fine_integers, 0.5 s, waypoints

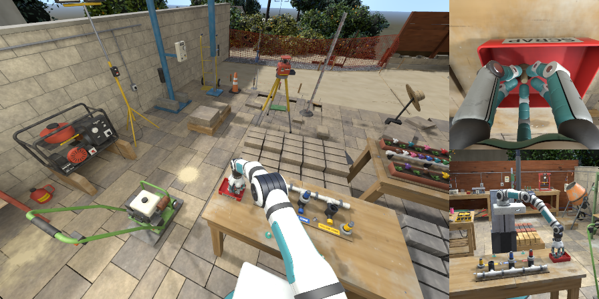R 621 393 21, 0 0 -100, 82 58 0, 23, tips 0 -19 146, 18 -6 146, 12 16 146, -11 15 147, -18 -6 146. Base. Camera 20 222 981, 67 28 -69, 39 -92 0
62107,39266,2149,-14395,-27881,12,2285,0,-1943,14645,1840,-611,14619,1157,1592,14625,-1130,1549,14652,-1842,-628,14619,0,0,0

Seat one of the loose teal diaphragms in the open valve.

60779,35711,7416,-14395,-27878,-6,3092,0,-2376,14653,2246,-712,14621,1384,1931,14665,-1340,1870,14670,-2247,-730,14620,-9,-4,0
